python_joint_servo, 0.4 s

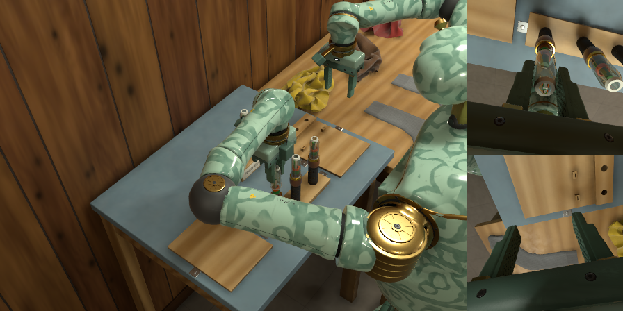R joints 117 53 -103 110 -112 109 -69, 446 -251 226, -1 0 -100, 100 -1 -1, 60. L joints 104 28 -93 109 131 -108 115, 421 82 184, 0 0 -100, -1 -100 0, 26. Torso joints 349. Base. Camera -116 784 1097, 50 -52 -69, -77 -63 -8
right.servo_j([2.042, 0.918, -1.793, 1.911, -1.950, 1.903, -1.207])
right.gripper.move(0.060)
left.servo_j([1.807, 0.484, -1.617, 1.902, 2.282, -1.880, 1.999])
left.gripper.move(0.026)
torso.move(0.349)
base.move(0.000, 0.000, 0.000)

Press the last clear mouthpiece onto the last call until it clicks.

right.servo_j([2.042, 0.917, -1.793, 1.910, -1.950, 1.903, -1.208])
left.servo_j([1.758, 0.485, -1.631, 1.907, 2.213, -1.850, 1.990])
left.gripper.move(0.000)
